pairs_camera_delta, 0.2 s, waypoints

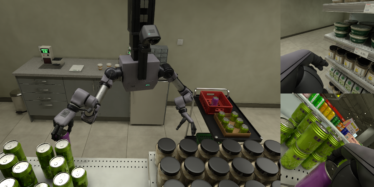R -396 218 946, -28 92 28, -35 18 -92, 61, tips 15 8 125, 24 84 125, 5 85 125, -12 43 56, -28 40 51. L 326 276 1348, -30 96 1, -89 -28 37, 96, tips 15 12 123, 26 -105 124, 5 -106 125, -16 -106 122, -40 -102 103. Base. Camera 2060, 4 -85 -52

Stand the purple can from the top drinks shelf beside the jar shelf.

R: position x=+55 y=+2 z=-4 rotation rx=+0.3 ry=-7.1 rz=-4.6 grip=-15 thumb thumb_x=+3 thumb_y=+34 thumb_z=-6 index index_x=-1 index_y=-15 index_z=-1 middle middle_x=+0 middle_y=-15 middle_z=-3 ring ring_x=+0 ring_y=+0 ring_z=+0 little little_x=+0 little_y=+0 little_z=+0 | L: position x=+0 y=+0 z=+0 rotation rx=+0.0 ry=+0.0 rz=+0.1
